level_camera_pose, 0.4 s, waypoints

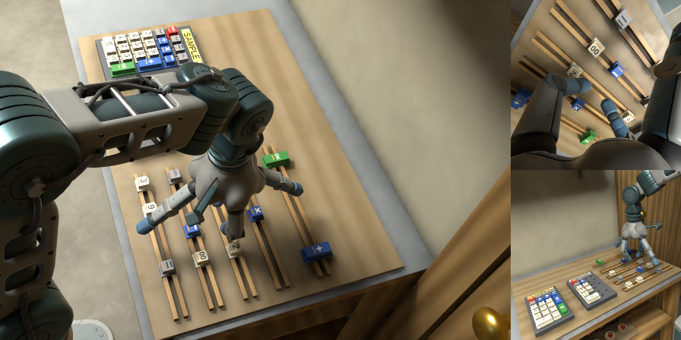R 27 792 472, -1 100 3, -33 -3 94, 30, tips 0 -24 157, 124 0 139, 0 25 158, -124 0 138. Camera 865, 8 82 57, 100 -10 0
R507698368499600503467497594030t500500500i500500500m500500500r500500500

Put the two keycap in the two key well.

R512701358500600500467500594030r501500501
